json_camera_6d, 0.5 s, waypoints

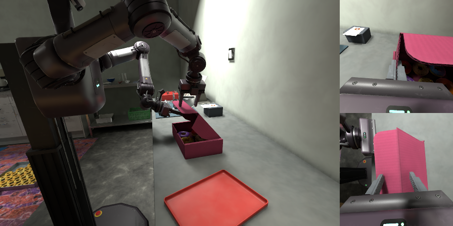R 88 -44 779, -11 77 63, 98 -3 20, 67. L 65 2 933, 93 27 26, 18 30 -94, 2. Base. Camera 431, -6 -95 -31
{"right": {"position": [0.088, -0.044, 0.779], "rotation": [-0.167, -0.636, 0.753, 0.980, -0.025, 0.196], "gripper": 0.067}, "left": {"position": [0.065, 0.002, 0.933], "rotation": [0.329, -0.915, -0.235, 0.180, 0.305, -0.935], "gripper": 0.002}, "base": [0.000, 0.000, 0.000]}

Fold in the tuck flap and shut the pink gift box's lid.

{"right": {"position": [0.096, -0.018, 0.788], "rotation": [-0.188, -0.635, 0.749, 0.981, -0.081, 0.177], "gripper": 0.059}, "left": {"position": [0.065, 0.002, 0.934], "rotation": [0.341, -0.913, -0.225, 0.178, 0.298, -0.938], "gripper": 0.000}, "base": [0.000, 0.000, 0.000]}
